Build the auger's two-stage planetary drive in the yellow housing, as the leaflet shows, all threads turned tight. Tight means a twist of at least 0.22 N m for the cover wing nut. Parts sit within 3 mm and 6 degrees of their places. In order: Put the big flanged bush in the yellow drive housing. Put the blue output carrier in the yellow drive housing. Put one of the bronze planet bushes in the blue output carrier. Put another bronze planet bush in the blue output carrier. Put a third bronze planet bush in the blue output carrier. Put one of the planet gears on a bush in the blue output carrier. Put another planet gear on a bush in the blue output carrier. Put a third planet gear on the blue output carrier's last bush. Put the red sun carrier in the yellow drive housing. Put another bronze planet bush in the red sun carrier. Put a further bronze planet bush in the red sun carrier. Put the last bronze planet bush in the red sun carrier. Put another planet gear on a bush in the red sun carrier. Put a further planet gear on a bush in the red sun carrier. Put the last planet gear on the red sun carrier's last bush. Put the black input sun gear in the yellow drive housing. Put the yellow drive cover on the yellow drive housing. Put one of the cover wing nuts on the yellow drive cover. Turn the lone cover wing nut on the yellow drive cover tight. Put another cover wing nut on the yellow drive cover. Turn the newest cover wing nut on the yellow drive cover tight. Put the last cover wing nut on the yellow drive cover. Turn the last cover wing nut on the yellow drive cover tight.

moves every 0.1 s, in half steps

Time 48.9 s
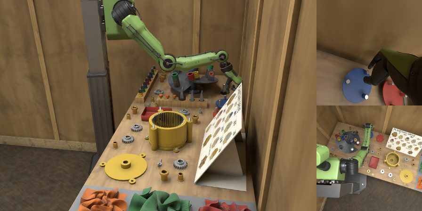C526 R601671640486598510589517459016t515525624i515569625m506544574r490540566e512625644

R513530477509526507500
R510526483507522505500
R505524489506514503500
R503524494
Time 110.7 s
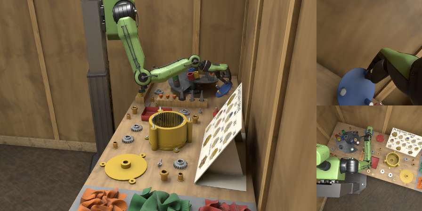C526 R594651640550586495586450491001t515534624i516557625m507545563r490543555e477642634

R513432473500510502500
R511430473500510502500
R510432471500510500500
R508432471500512500500
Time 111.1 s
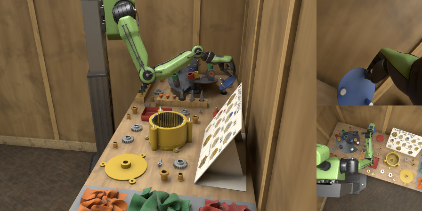C526 R597638634549587491585450485001t515534624i516557625m507545563r490543555e484638629

R506428470500512500500
R502428472500512502500
R499430474500512502500
R497430473500512500500
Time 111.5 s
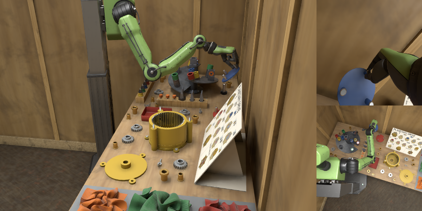C526 R598624627548587487584451477001t515534624i516556625m507545563r490543555e491633625

R495430473500512500500
R493436475500512500500
R490446481500510502500
R492456487500508502500
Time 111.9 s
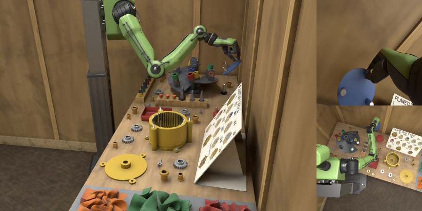C526 R597613621546587483582451471001t515534624i516556625m507545563r490543555e496628621

R493466491500506500500
R495480495
hold
hold
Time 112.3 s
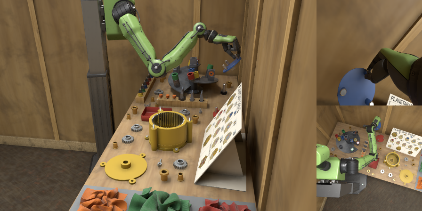C526 R596610620546587482581450469001t515534624i516556625m507545563r490543555e497626619

hold
R497494506
hold
R497494506
R499494506
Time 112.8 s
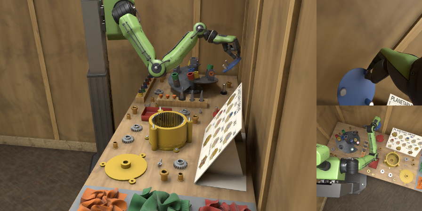C526 R596610620546587482581450469001t515534624i516556625m507545563r490543555e497626619

hold
hold
hold
B499500502
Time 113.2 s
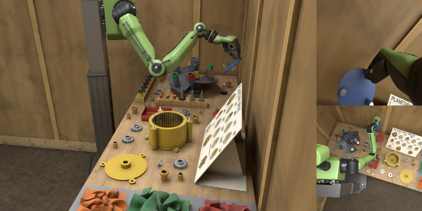C526 R596610620546587482581450469001t515534624i516556625m507545563r490543555e498626620

B496500508
B491500518
R495492507 B486500528
R495490509 B481499536
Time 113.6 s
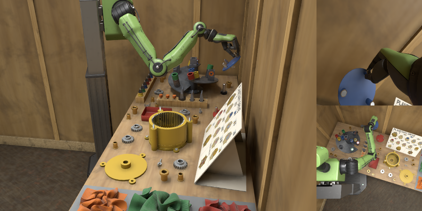C526 R597611630547587485583450475001t514535624i516556625m507545563r490543555e498626623

R495490507502500500500 B477499543
B473499550
R496494503 B470499557
B467498565
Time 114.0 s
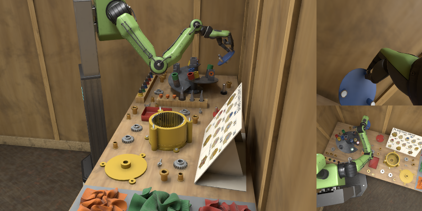C526 R594610656549587494586450488001t514535624i516556625m507545563r490543555e498626632

R495492505 B464498571
R495492507 B462498576
B460497579
B459497583
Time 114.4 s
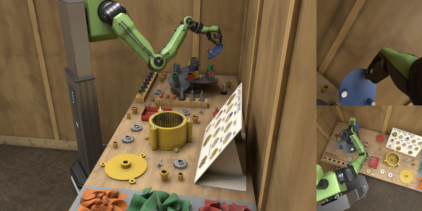C526 R583610691549587505587451508001t514535624i516556625m507545563r490543555e496626645

R496494503500498500500 B459497583
B459497582
B459497582
R496494501500500502500 B461497579
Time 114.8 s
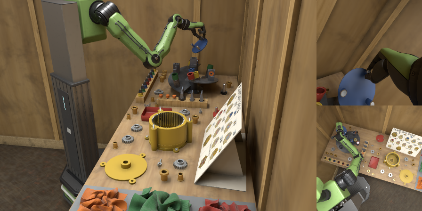C526 R563610723547587517582450529001t514535624i516556625m507545563r490543555e489626658

B463497576
R496494501t509541477i509462476 B465497570
B467497564
B471498557
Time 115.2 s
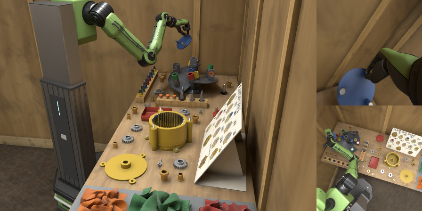C526 R541610747542587526574451545001t516534624i516556625m507545563r490543555e482626668

B475498550
R496494499t505538478i508465477 B479498542
R500510502 B483499534
R502502502500500500500t499499502i499505503m500499512r500497511 B501500498
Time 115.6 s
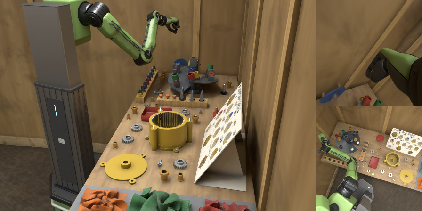C526 R526609757539587530569450553000t514541622i517549623m507545563r490543556e476626673

Rt501501502i500502502
Rt501502502
Rt502510497i502491497m500500502r500500502
Rt504527488i505474487m500500497r500500497
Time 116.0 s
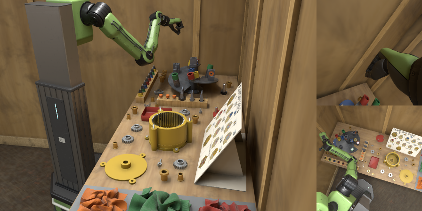C526 R531609755540587529570450551000t515541624i518551625m507544574r490540566e477626673

Rt506540476i508461474
Rt507540475i508460472m500500497r500500497
Rt508539475i509463473m500500497r500500497
Rt511535477i509466475m500500497r500500497
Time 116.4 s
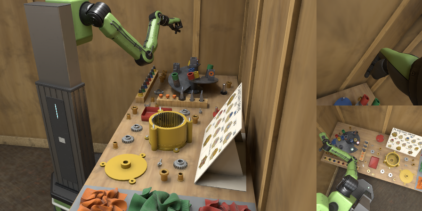C526 R530609755540587530570450551000t509557616i521530615m506545570r490540561e477626673

Rt510522484i505486488m500500497r500500497
Rt509519486i504489491m500500497r500501497
Rt509518486i505489491m500500497r500501497
Rt508516488i505490491m500500497
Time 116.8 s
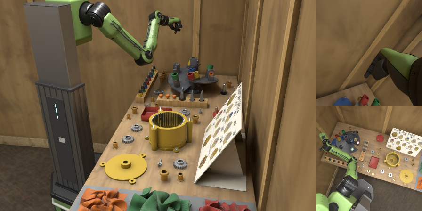C526 R530609755540587530570450551000t511560612i521530614m506547568r490541558e477626673

Rt506513490m500500497r500501498
Rt505511491i505492493m500500498
Rt504510493i504495496r500501499
Rt503504497i503501502m500500498r500501498
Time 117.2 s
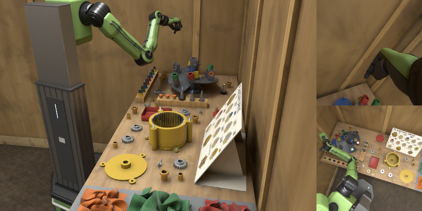C526 R530609755540587530570450551000t512562610i522526611m506549567r490542556e477626673

Rt502497502i501507506m500501497
Rt501491505i502513509r500501498
Rt501485507i501518511r499501498
Rt501479509i501523512m500500498
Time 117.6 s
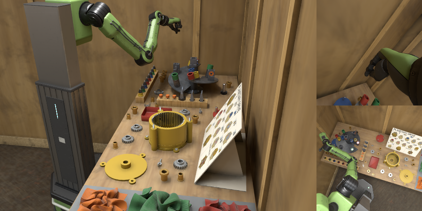C526 R530609755540587530570450551000t511553615i521541622m506550565r490544553e477626673

Ri501517507m500497500r500500501
Rm500496501r500499504
Rt501500501i499498500m500495502r500498505
Rt503520493i502479490m500497502r500498505
